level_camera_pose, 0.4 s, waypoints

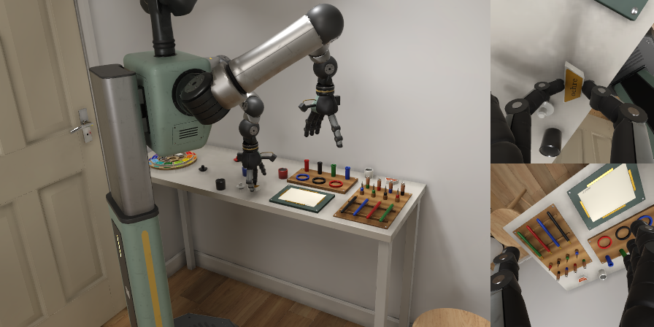R 236 524 1487, 0 100 0, -48 0 88, 126, tips 0 -75 145, 23 74 147, 0 74 147, -23 74 147. L -15 759 1643, 1 100 3, -26 3 -97, 19, tips 0 20 144, 23 -97 134, 0 -16 146, -23 -96 135. Base. Camera 797, -2 38 93, 100 6 0
R559631622500600500452500588126t500500500i500500500m500500500r500500500 L496690661501600503474503403019t500500500i500500500m500500500r500500500 B500500500

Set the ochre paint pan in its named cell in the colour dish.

L486682673499600503539503408004t500494498i500506505m500508497r500504504
